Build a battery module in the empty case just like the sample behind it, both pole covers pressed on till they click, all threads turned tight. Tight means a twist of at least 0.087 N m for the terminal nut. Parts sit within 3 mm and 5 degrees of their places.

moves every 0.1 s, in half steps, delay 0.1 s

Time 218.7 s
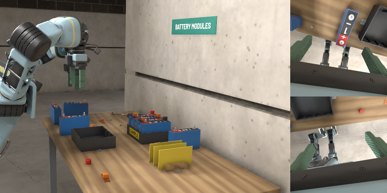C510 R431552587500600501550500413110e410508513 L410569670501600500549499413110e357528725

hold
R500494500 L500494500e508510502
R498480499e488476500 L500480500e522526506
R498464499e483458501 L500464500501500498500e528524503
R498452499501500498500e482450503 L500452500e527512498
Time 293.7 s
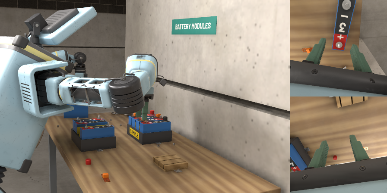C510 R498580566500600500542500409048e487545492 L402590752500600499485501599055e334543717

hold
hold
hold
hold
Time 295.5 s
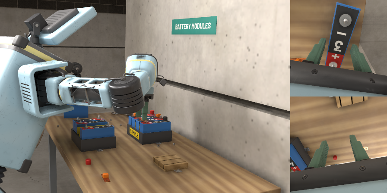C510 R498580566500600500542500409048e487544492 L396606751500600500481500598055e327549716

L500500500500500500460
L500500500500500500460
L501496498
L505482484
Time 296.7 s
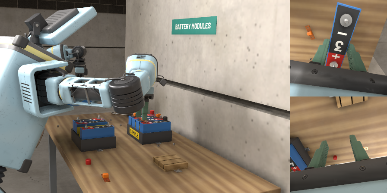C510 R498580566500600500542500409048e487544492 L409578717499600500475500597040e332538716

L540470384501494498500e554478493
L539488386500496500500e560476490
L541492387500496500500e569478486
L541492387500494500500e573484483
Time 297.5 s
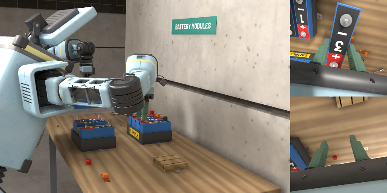C510 R498580566500600500542500409048e487544492 L427573667500600500466500594040e361530710

L539492388500496500500e585478448
L539494388500496500500e586480440
L539492388500494500500e583480433
L537494389500494500500e581484425
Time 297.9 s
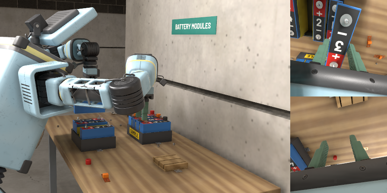C510 R498580566500600500542500409048e487545492 L436573643500600500463500593040e380525699

L536494391500494500500e573484422
L530494408500496500500e556486431
L525496431501496498500e539492447
L514510462e525500466
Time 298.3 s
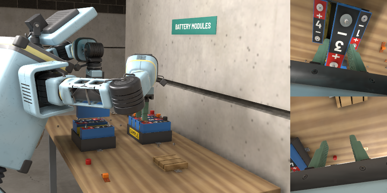C510 R498580565500600500542500409048e487545492 L444573621500600500459500591040e396522684

L505520484e510510492
L500526500e504512500
L499522502e501514505
L500508500e502506501
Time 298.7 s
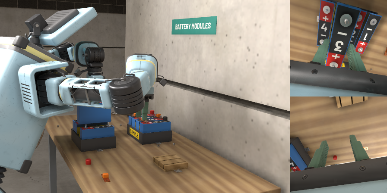C510 R498580566500600500542500409048e487545492 L445579617500600500458500591040e400525680

L500498500
hold
hold
hold
hold
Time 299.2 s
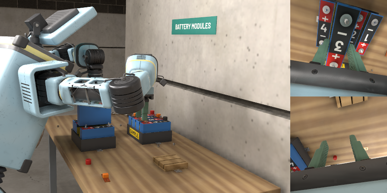C510 R498580566500600500542500409048e487544492 L445580617500600500458500591040e400526680

hold
L497492501
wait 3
L501514503500500496500
L499534506502500492500
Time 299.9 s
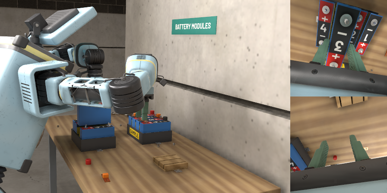C510 R498580566500600500542500409048e487544492 L445580617500600500458500591040e400526680

L497542505
L499538502
L500526500
L498512499
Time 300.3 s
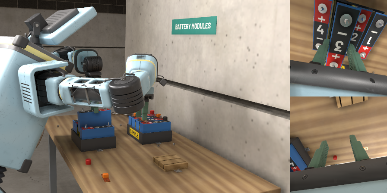C510 R498580566500600500542500409048e487544492 L445589618504600501458501591040e400530682

L499500497
L500498496
L501496494
L501496494
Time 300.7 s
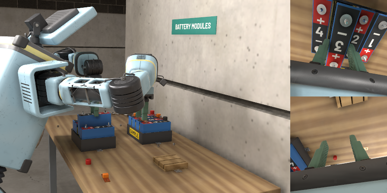C510 R498580566500600500542500409048e487544492 L445592618503600501458500591040e400531682

L496494495
L493496496497500501500
L495496497496500502500
L500496500
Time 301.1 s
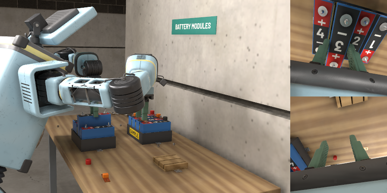C510 R498580566500600500542500409048e487544492 L444592617503600501459500591040e401532681

L500496500498500503500
L499496502
L497498505
L497498505499500502500
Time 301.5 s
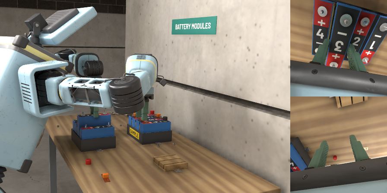C510 R498580566500600500542500409048e487544492 L444593617502600500458501591040e401532682

L501498503
L503500499501500503500
hold
hold
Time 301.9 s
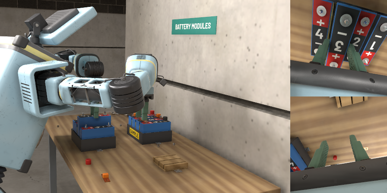C510 R498580566500600500542500409048e487544492 L445594618501600499458501591040e401534682

hold
L500500500
L500510500
L500520500
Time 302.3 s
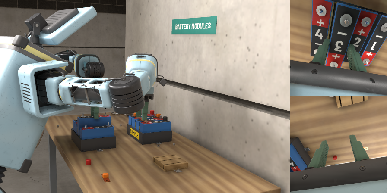C510 R498580566500600500542500409048e487544492 L445595618500600499459501591040e401534682

L500522500e505510496
L500520500e505508496
L500514500e500502500
L500506500
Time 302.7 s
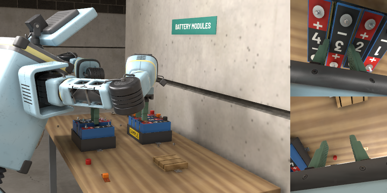C510 R498580566500600500542500409048e487545492 L445601618500600499459501591040e401537682

L500500500
hold
hold
hold
L500500500500500500510
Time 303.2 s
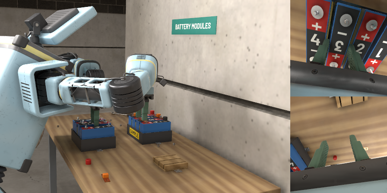C510 R498580566500600500542500409048e487544492 L445603618500600499459501591040e401537682

L500500500500500500508
hold
hold
L499494502
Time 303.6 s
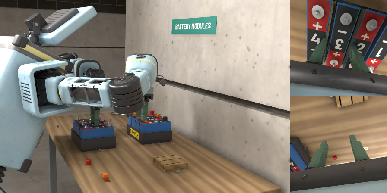C510 R498580565500600500542500409048e487544492 L445602618500600499458501591048e402537682

L499480502500498500500
L497468512500490500500
L494462534500476500500
L491470565500454500479
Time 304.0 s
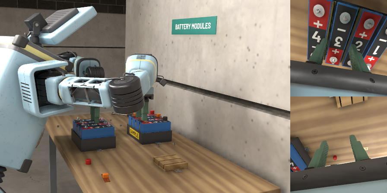C510 R498580565500600500542500409048e487544492 L445599619500600499455501590048e400535683

L486484597500432500500
L482496615500418500500
L482500622500414500500
L482500622502412501500
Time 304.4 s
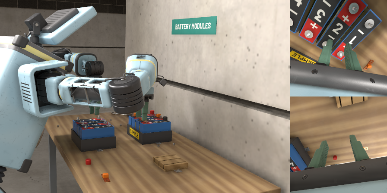C510 R498580566500600500542500409048e487544491 L441595638501600499420501560027e388532695

L482502622502412501500e425492551
L482516622500410500500e426500544
L482536622500412500500
L482558618501416503500
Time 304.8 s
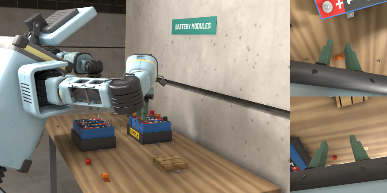C510 R498580565500600500542500409048e487545492 L437596665501600499400501496027e371532706

L486570608501422503500
L489566587502436501500
L493546559501458498500
L495524532501478498500
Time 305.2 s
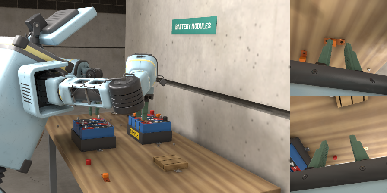C510 R498580566500600500542500409048e487545492 L433610688500600499418500442027e361539712

hold
L499502502502498501500
hold
hold
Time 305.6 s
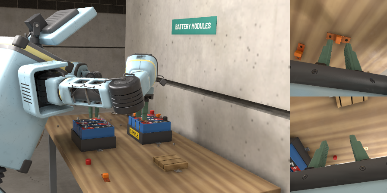C510 R498580565500600500542500409048e487545492 L432613692500600500425500434027e359541713

L495514504500502500500
L490532508
L493550508
L498556503e504524500
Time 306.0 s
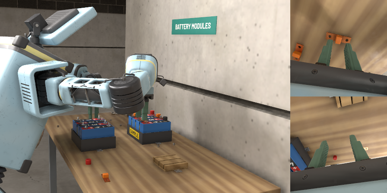C510 R498580565500600500542500409048e487545492 L431616693500600500424500434027e359543713

L500546500e508516498
L500528500
L500512500
hold
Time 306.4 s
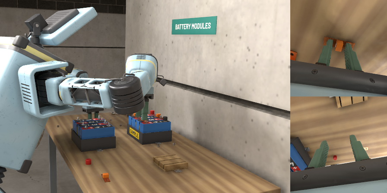C510 R498580566500600500542500409048e487545492 L431626694500600500424500435027e360547713

hold
L502498501500500500473
hold
L500500500
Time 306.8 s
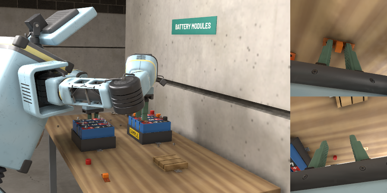C510 R498580566500600500542500409048e487545492 L431626694500600500424500435025e360547713

hold
L499498497500502500500
L499482483500514500500
L497462463500530500500
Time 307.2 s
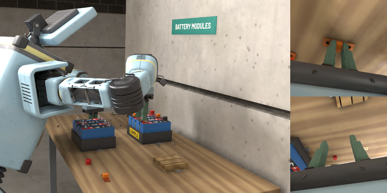C510 R498580566500600500542500409048e487545492 L431626694500600500424500435013e360547713

L493434430500556500500
L489414402500580500500
L488404385500594500500e529446483
L486406380499600502500e541446475
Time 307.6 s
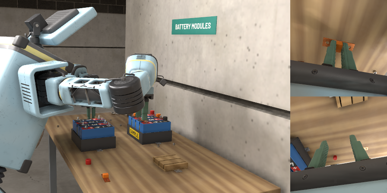C510 R498580566500600500542500409048e487545492 L430613679501600500405501470013e362540712

L487418375499602502500e551454470
L487436378499600502500e558466462
L487462378499600502500e569480455
L487486382499598502500e572490450
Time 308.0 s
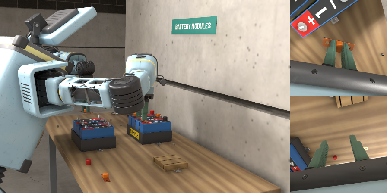C510 R498580566500600500542500409048e487545492 L428595653501600500410500544013e372530706

L492498402499582502500e561496457
L493504426499560502500e550508464
L495506457498534499500e529510480
L499510483498516499500e511508490
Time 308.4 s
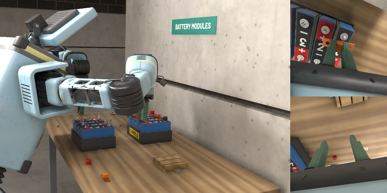C510 R498580565500600500542500409048e487545492 L426593631499600500452499588013e386529696

L499510495e504502498
Le503504499
hold
hold
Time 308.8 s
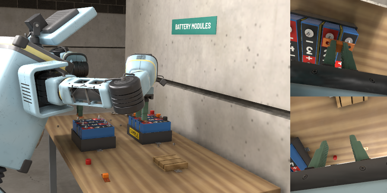C510 R498580566500600500542500409048e487545492 L426595628500600500459500591013e388530695

L499502502500502500500
L496504502500504500500
L496506502
L499506502
